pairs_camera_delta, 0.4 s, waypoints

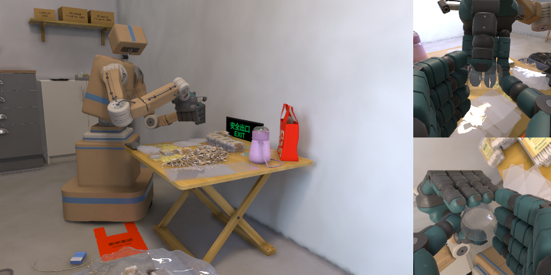R -92 -138 1805, 14 44 89, -6 90 -44, 49, tips 0 -45 180, 43 30 184, 14 30 184, -14 30 184, -43 30 184. L -87 -131 1845, -7 29 -95, -100 -2 7, 49, tips 0 43 180, 43 -32 184, 14 -32 184, -14 -32 184, -43 -32 184. Camera 883, 1 -98 -20

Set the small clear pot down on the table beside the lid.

R: position x=+0 y=-1 z=+0 rotation rx=+0.2 ry=+0.1 rz=+0.1 grip=-15 thumb thumb_x=+0 thumb_y=+20 thumb_z=-4 index index_x=+0 index_y=-10 index_z=-3 middle middle_x=+0 middle_y=-11 middle_z=-3 ring ring_x=+0 ring_y=-11 ring_z=-3 little little_x=+0 little_y=-10 little_z=-3 | L: position x=+0 y=-1 z=+0 rotation rx=+0.1 ry=-0.1 rz=-0.1 grip=+3 thumb thumb_x=+0 thumb_y=+1 thumb_z=+0 index index_x=+0 index_y=-2 index_z=+0 middle middle_x=+0 middle_y=-2 middle_z=+0 ring ring_x=+0 ring_y=-2 ring_z=+0 little little_x=+0 little_y=-2 little_z=+0
